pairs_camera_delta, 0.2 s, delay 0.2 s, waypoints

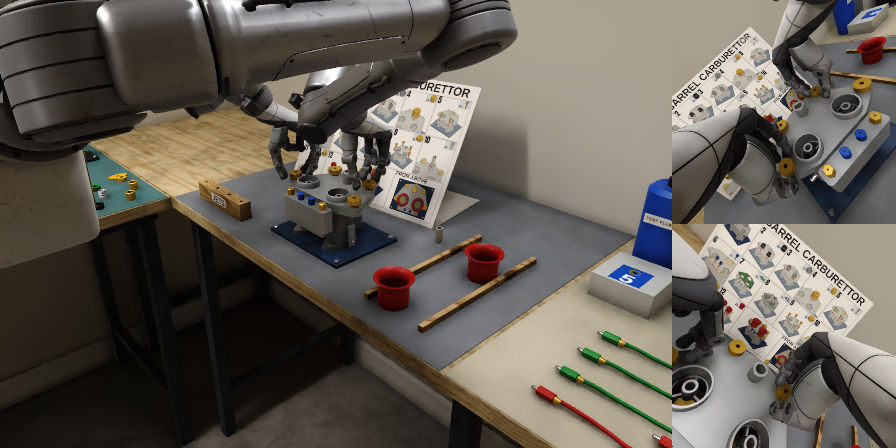R 53 -88 1094, 2 89 45, 63 -36 69, 27, tips 15 26 134, 24 61 130, 6 78 135, -11 43 67. L -82 -107 1145, 2 89 45, -90 20 -37, 33, tips 15 -26 134, 26 -76 135, 3 -74 135, -11 -43 68. Base. Camera 537, -2 -89 -45

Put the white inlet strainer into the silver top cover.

R: position x=+8 y=+4 z=+0 rotation rx=-1.0 ry=-25.2 rz=-13.0 grip=+8 thumb thumb_x=+0 thumb_y=+0 thumb_z=+1 index index_x=+2 index_y=+16 index_z=+5 middle middle_x=+2 middle_y=-2 middle_z=+1 ring ring_x=+0 ring_y=+1 ring_z=+3 | L: position x=+2 y=+0 z=+0 rotation rx=+0.0 ry=-0.3 rz=+0.1 grip=+2 thumb thumb_x=+0 thumb_y=+1 thumb_z=+0 index index_x=+0 index_y=+0 index_z=+0 middle middle_x=+4 middle_y=-1 middle_z=+0 ring ring_x=+0 ring_y=+0 ring_z=+2 | base forward=+0 left=+0 turn_left=-0.1
